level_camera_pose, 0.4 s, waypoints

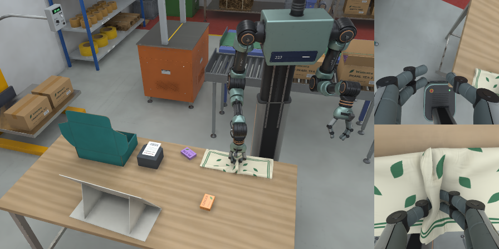R 237 1279 1264, 0 100 -1, -96 0 28, 3, tips 0 -10 146, 12 9 147, -12 10 147. L 695 1008 1152, -15 91 -38, -99 -14 6, 31, tips 0 25 145, 12 -23 147, -12 -23 147. Base. Camera 1297, -2 62 78, 100 4 0
R559820566500600499404500528003t500500500i500500500m500500500 L674752538485591462401486506031t500500500i500500500m500500500 B500500500

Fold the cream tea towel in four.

R559820566500600500404500528000t500501499i500498500m500491499 L674752538485591462401487506031m500499499
